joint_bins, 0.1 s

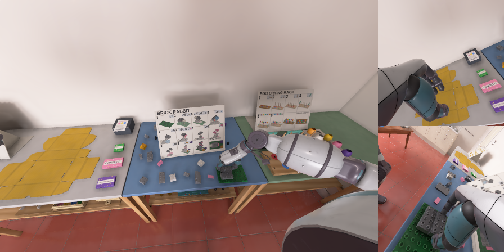R joints 9 68 -15 117 90 -55 -57, 448 -342 38, 2 -1 -100, 25 97 0, 37, tips 22 19 153, 21 96 154, 9 56 78. L joints 119 90 -92 120 75 -66 34, 589 478 394, 1 0 -100, -100 0 -1, 36, tips 21 -30 154, 30 -86 154, 5 -87 154. Torso joints 515. Base. Camera 168 -27 712, 69 -23 -69, -32 -95 0

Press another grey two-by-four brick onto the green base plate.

129 127 127 128 127 128 129 45 128 128 128 128 128 128 128 128 128 128 128 128 128 128 128 128 76 128 128 128 128 128 128 128 128 128 128 128 128 128
